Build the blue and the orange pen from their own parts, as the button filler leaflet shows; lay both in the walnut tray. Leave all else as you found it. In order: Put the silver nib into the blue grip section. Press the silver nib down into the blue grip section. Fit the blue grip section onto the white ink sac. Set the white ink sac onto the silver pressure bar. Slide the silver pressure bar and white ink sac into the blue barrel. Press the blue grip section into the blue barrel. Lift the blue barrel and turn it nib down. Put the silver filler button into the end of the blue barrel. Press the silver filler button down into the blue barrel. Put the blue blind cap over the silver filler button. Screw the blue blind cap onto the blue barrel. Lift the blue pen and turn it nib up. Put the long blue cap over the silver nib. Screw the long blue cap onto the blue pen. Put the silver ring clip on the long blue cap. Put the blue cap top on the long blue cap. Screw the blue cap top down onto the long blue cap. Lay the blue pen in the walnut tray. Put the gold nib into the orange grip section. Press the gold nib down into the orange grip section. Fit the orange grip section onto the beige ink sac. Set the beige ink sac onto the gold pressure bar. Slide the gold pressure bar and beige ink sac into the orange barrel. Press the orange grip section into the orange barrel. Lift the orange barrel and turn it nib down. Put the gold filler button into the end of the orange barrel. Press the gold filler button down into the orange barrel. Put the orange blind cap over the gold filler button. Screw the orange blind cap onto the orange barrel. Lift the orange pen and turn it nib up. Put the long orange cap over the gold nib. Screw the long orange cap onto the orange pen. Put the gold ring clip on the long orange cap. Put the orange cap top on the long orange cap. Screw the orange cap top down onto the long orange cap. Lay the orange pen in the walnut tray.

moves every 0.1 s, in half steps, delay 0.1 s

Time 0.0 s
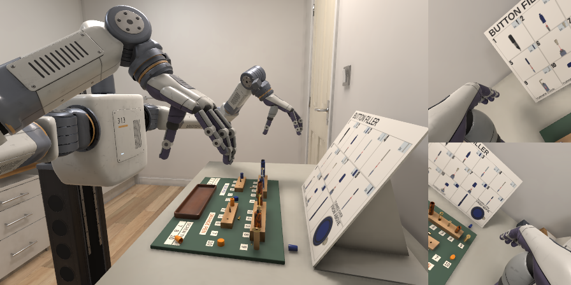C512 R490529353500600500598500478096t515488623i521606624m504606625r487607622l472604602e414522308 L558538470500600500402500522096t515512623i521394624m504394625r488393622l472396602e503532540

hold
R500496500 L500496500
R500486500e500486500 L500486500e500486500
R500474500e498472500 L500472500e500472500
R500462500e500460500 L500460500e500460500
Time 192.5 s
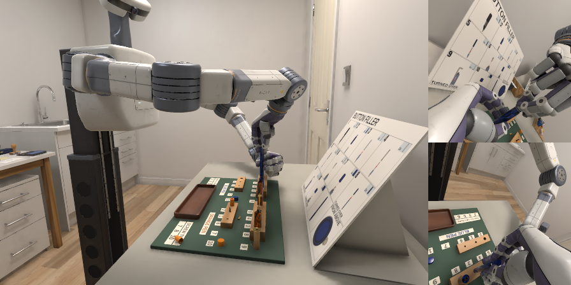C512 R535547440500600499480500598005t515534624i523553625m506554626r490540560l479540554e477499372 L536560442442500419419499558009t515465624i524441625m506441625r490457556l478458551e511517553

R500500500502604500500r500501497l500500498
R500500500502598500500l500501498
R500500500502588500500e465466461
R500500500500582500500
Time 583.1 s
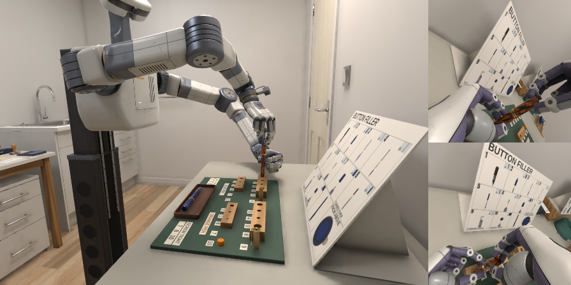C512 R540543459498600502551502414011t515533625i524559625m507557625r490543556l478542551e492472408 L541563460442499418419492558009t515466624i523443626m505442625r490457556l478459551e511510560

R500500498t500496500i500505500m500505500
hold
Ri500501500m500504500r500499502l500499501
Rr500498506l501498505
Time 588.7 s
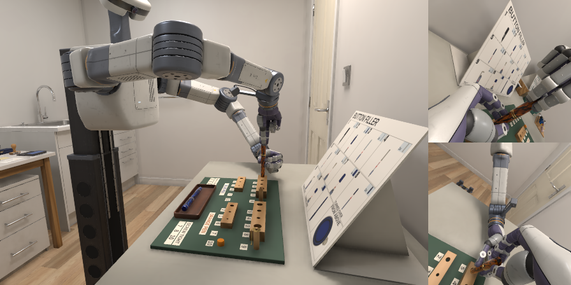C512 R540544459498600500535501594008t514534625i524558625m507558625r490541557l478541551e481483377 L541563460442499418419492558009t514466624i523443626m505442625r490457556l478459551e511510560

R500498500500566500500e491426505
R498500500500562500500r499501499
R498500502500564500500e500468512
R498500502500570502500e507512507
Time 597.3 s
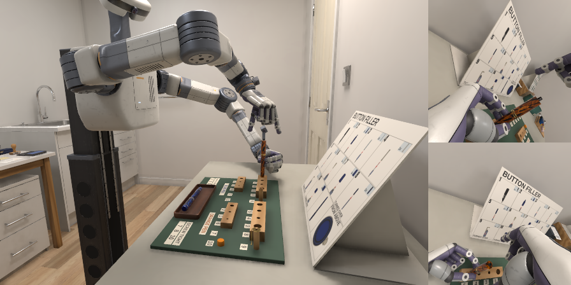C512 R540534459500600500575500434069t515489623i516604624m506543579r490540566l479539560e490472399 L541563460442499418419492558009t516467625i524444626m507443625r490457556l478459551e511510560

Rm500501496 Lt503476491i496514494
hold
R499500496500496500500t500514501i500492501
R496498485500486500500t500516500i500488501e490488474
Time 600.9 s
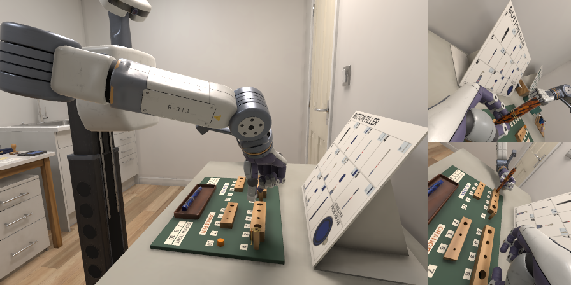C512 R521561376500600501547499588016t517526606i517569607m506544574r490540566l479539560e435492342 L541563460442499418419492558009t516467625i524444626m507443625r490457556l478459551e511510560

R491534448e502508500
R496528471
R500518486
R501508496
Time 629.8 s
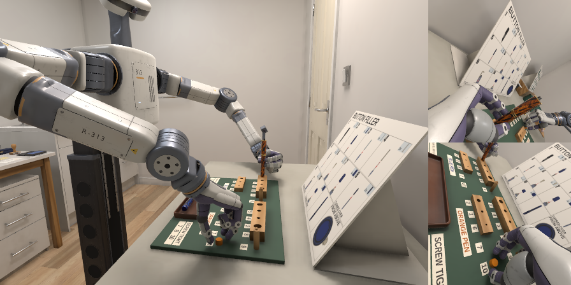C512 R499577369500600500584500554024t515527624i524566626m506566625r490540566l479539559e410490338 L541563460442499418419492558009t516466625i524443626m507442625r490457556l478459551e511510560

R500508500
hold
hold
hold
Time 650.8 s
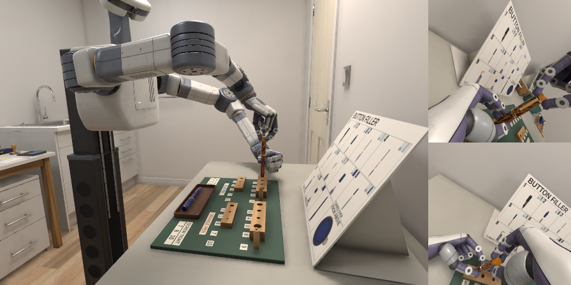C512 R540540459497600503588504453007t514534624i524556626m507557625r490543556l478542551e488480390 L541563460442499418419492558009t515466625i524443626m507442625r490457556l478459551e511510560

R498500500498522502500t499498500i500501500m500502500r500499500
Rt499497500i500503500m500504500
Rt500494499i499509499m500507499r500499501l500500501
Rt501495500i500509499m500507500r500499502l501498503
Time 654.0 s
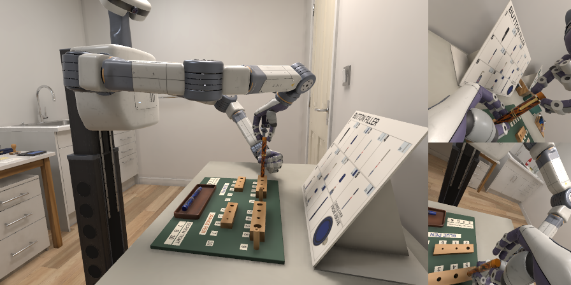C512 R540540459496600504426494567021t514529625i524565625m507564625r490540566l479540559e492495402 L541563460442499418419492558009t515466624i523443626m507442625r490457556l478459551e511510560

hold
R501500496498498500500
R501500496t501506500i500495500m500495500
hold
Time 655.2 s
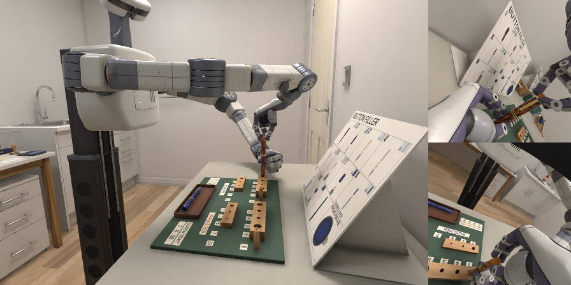C512 R540540458496600503418495556008t515536624i524559626m506558625r490540564l479540558e494493410 L541563460442499418419492558009t515466624i525443626m507442625r490457556l478459551e511510560

R500500498496590501500i498493498m500494498r500500497e473512393
R501500496498608502500l501501498
R498498498498612502500r500500497l500500498
R500500500497612504500e452488398
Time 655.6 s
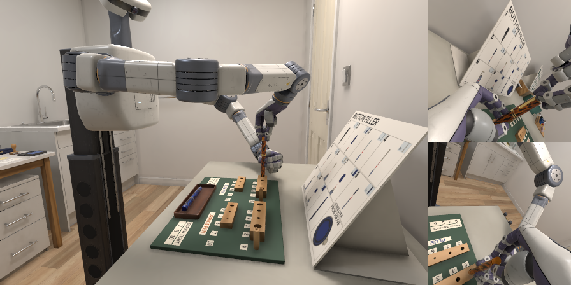C512 R540540458497600502467497594007t514536624i524558626m506558625r490540561l479540555e489495392 L541563460442499418419492558009t515465624i525443626m507441625r490457556l478459551e511510560

R500500502497608504500r500501497l500500498
R500500502500598502500e466450439
R500500502500588500500t503512496r500501498l500501498
R500498500498582502500
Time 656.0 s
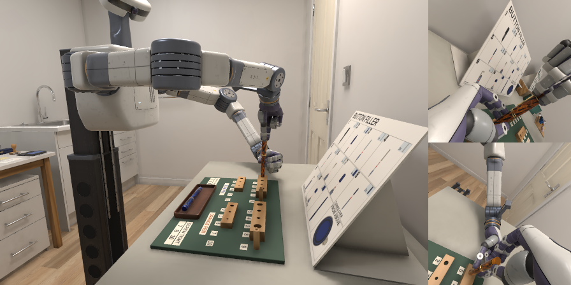C512 R540540458497600503546499589007t514536624i524558626m506558625r490541558l479540553e479487373 L541563460442499418419492558009t515465624i525442626m507441625r490457556l478459551e511510560

R498500500498580502500r500501498l500501498
R498500502498578502500e498484498
R500500502497582504500e507520507
R502502500497590504500
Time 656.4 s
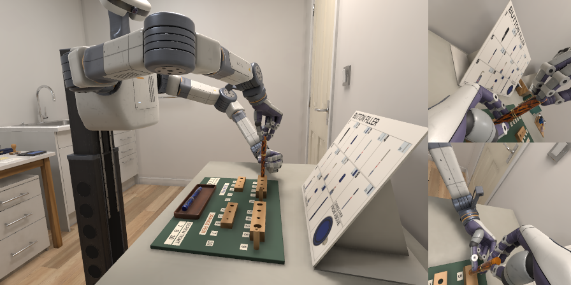C512 R540540458497600503583501556007t514536624i524558626m506558625r490542556l478541551e478481372 L541563460442499418419492558009t515465624i525443626m507441625r490457556l478459551e511510560

R502502500495598503500
R502498500495604503500
R502500502495610503500 Lt504477491i496513494m499512494
R502500500495612503500e543496591
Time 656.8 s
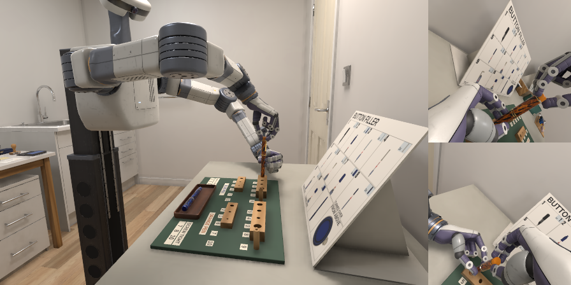C512 R540540458496600504599504488007t514536624i524558626m506557625r490542556l478541551e483483380 L541563460442499418419492558009t515465624i525442626m507441625r490457556l478459551e511510560

R500500500495594503500t501507498i499496499m500497499r500501500
R498500500496552501500t500501500i500499500m500499500r500501500
R498500500498518502500t500498500i500502500m500502500r500499500
Rt500496500i500504500m500504500r500499500
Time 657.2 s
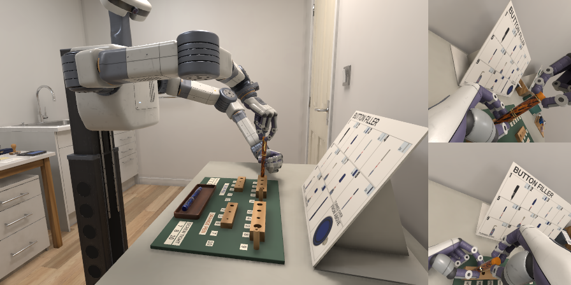C512 R540540458498600503579504439009t514534625i524559626m506558626r491543556l478541551e490483395 L541563460442499418419492558009t516465624i523442626m507442625r490457556l478459551e511510560

Rt501495500i500506500m500507500r500499501l500499501
Ri500505500m500506500r500498503l501498503
Rm500503500r500499506l500498505
Ri500500499r500499504
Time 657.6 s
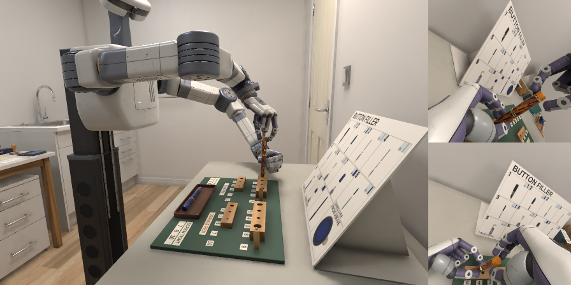C512 R540540458497600503579504439020t515530625i524565626m506565626r491540558l479540553e490483395 L541563460442499418419492558009t516465624i523442626m507442625r490457556l478459551e511510560

R500500500500484500500r500500503l500500502
R500500500502442498500r499501504l500501503e481496451
R500500498505406497500
R500500498505390497500l500500502e458502413
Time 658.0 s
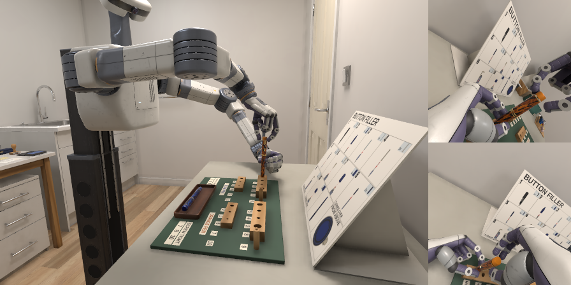C512 R540540458496600503596504472021t515529625i524564625m506565626r490541564l478540558e487483386 L541563460442499418419492558009t516465624i523442626m507442625r490457556l478459551e511510560

R498498498505390497500r500500502l501500501
R500498500505400497500e464498442
R500500502505410497500r500499501l501500501e472496458
R502498502505440497500l500499501
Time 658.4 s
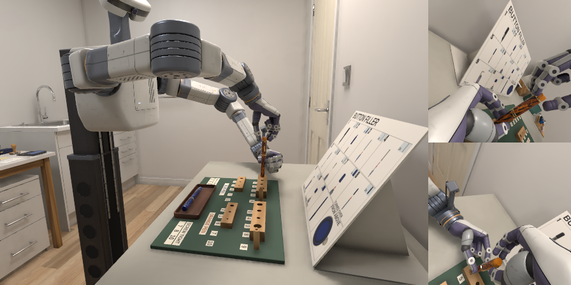C512 R540540458496600502593503536021t515529625i524564625m506565626r490541566l479540559e481483376 L541563460442499418419492558009t516465624i523442626m507442625r490457556l478459551e511510560

R502498500503474496500
hold
hold
Lt502477491i499513495
R500500500502498502500
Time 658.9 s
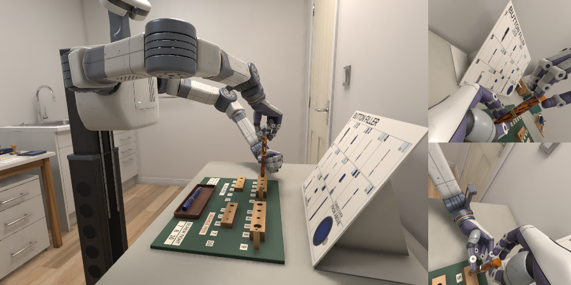C512 R540540458497600503584501554021t515529625i524564625m506565626r490540566l478539560e479483373 L541563460442499418419492558009t516465624i523442626m507442625r490457556l478459551e511510560

R500500500502474500500e497492495
R500500500500444498500
R500500498502428498500 Lt503477491i497512496m498512494
R500502500502422498500e505538507
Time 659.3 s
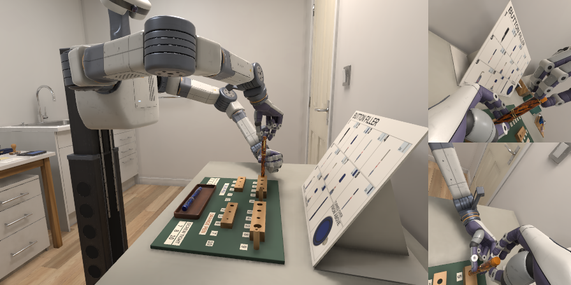C512 R540540458497600502568500573021t515529625i524564625m506565626r490540566l478539560e478484372 L541563460442499418419492558009t515466624i525443625m507442625r490457556l478459551e511509560

R502500500503418496500
R500500502503414496500e523538536
R500500500504404499500
R500500500504394499500
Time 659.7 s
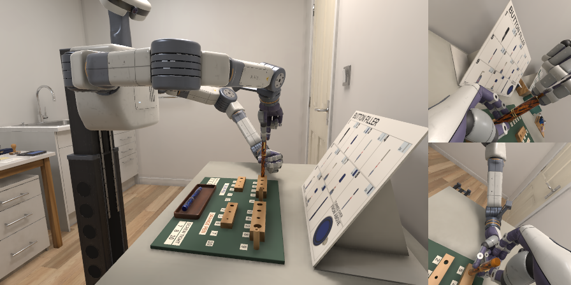C512 R540540458497600502514498599021t515529625i524564625m506565626r490540566l478539560e483492380 L541563460442499418419492558009t516466624i525443626m507442625r490457556l478459551e511510560

R500500502505392497500e545510595
R500500502503390496500
R500498500503390496500
R500500502503406496500
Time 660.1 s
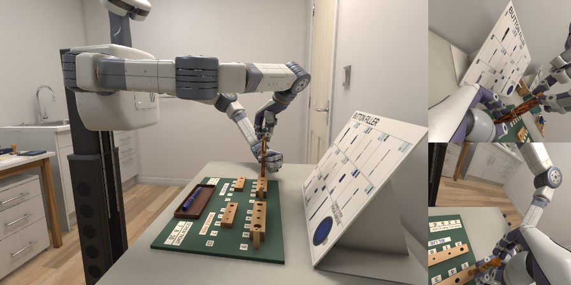C512 R540540458496600503440495580021t515529625i524564625m506565626r490540566l478539560e492494402 L541563460442499418419492558009t516466624i525443626m507442625r490457556l478459551e511510560

R500500500500448498500
hold
R501500496496498499500
Rt500506500i500496501m500494500
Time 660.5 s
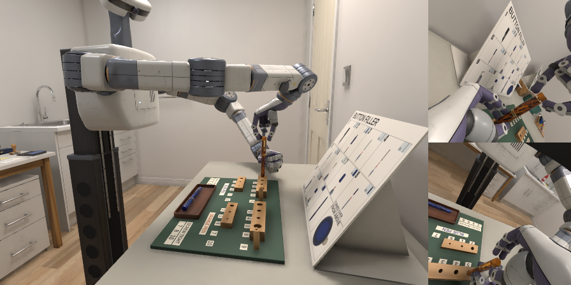C512 R540540458496600503417495556021t515529625i524564625m506565626r490540566l478539560e494493410 L541563460442499418419492558009t516466624i525443626m507442625r490457556l478459551e511510560

hold
R500500500500500500500t500506500i500495500m500494500 Li496513495
Rt500506499i500493499m500494499
Rt500501499i500493499m500494499
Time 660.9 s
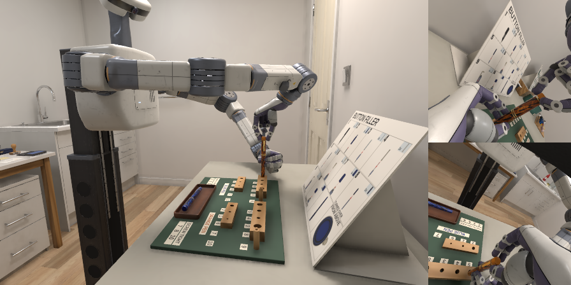C512 R540540459496600503417495556011t515534625i524561626m506559626r490540566l478539560e494492411 L541563460442499418419492558009t515466624i525443626m507442625r490457556l478459551e511510560

Rt500504499i499498499m500499499
Rt501509498i499498499m500499499r500500499l501500499
Rt502515495i499498498m500498498r500500497l501500497
R500500500500516500500t502514495i499495498m500495497e497494477
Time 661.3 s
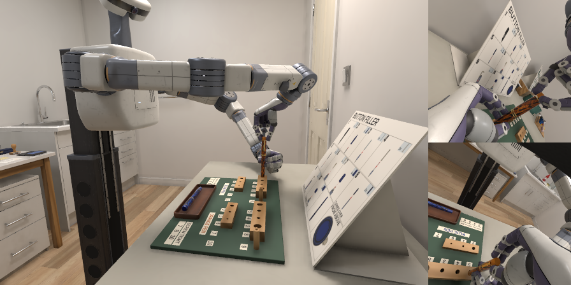C512 R540540458496600503417495556009t515534625i524559626m506557625r490540566l479539559e494493410 L541563460442499418419492558009t515466624i524443626m506442625r490457556l478459551e511510560

R500500500498558502500t501513496i499493498r500500497l501500497
R500500498496594501500t501511497m499494498r500500497l501501497
R501498496498608502500
R498498498498610502500i498494498r500500497l500500498e454500386
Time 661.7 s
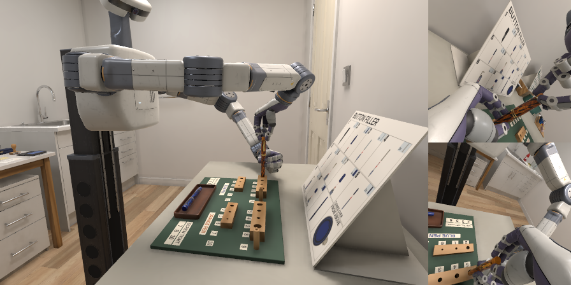C512 R541540458497600502451497587007t514536624i525558626m506558625r490540562l479539555e489494392 L541563460442499418419492558009t515466624i524443626m506442625r490457556l478459551e511510560

R498498502497612504500r500501497l500500498
R499498504498608502500e455458417
R500500502500596502500e466444441
R500498500500586502500t503512496r500501498l500501499
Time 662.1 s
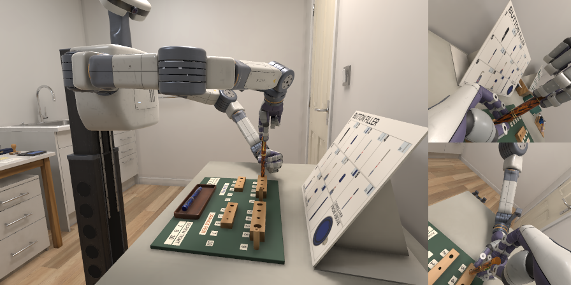C512 R540540458496600502526499597007t514536625i524558626m506557625r490540559l479540553e480487375 L541563460442499418419492558009t515466624i524443626m506442625r490457556l478459551e511510560

R500498500498578502500
R500500500498576502500e492432499
R500500502498574502500t502512496r500501499l500501499e499456506
R500500502498578502500e507502509
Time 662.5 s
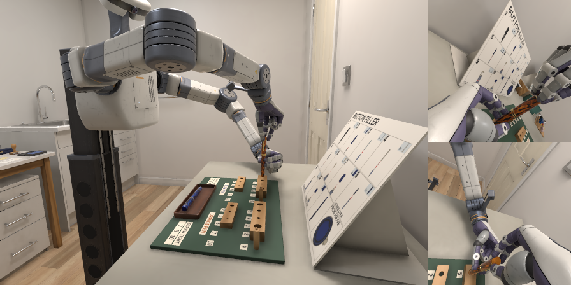C512 R540540458496600502569501573007t515536624i524559626m506557625r490541557l478541552e478477373 L541563460442499418419492558009t515466624i524443626m506442625r490457556l478459551e511510560

R500500500498588502500e516534516
R502500498498598502500r499501499 Lt504477492m499511495
R502498500497604504500
R502498502495608503500
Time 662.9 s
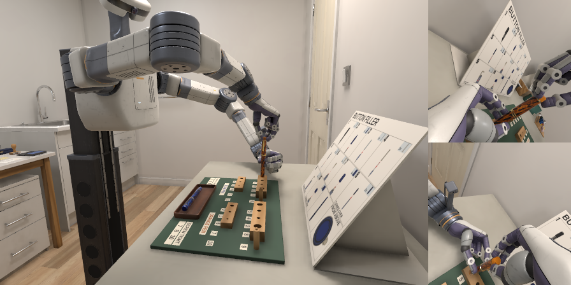C512 R540540458497600503598503519007t515536624i524559626m506557625r490542556l478541551e481479377 L541563460442499418419492558009t515466624i524443626m506442625r490457556l478459551e511510560

R502500502495612503500e543494591
R500500502495600503500t501508498i499496499m500497499
R500500500495560503500t500502500i500499500m500499500
R498500500t500499500i500502500m500502500
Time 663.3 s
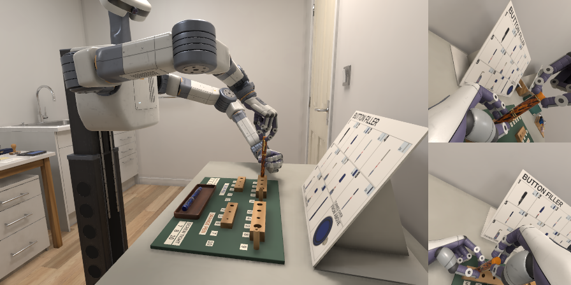C512 R541540458498600504585504447007t515536624i524559626m506557625r490543556l478542551e489479393 L541563460442499418419492558009t516466625i524443626m506442625r490457556l478459551e511510560

Rt500497500i500504500m500504500
Rt501494499i500506499m500507499r500500501l500500501
Rr500500503
Rt500497500i500502500r500499504l501498505
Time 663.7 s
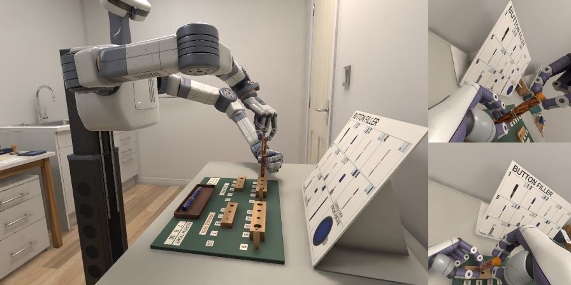C512 R540540458497600503579504439015t515532625i524563626m506561625r490543556l478542551e490479396 L541563460442499418419492558009t516466625i524443626m506442625r490457556l478459551e511510560

Rt500499500m501501500r500498507l500499503
R500500500500488500500l501498505
R500500500502446498500r500501503l501499504
R500500498504408499500r500500502l501499504e467498420 Lt503477491i497514494
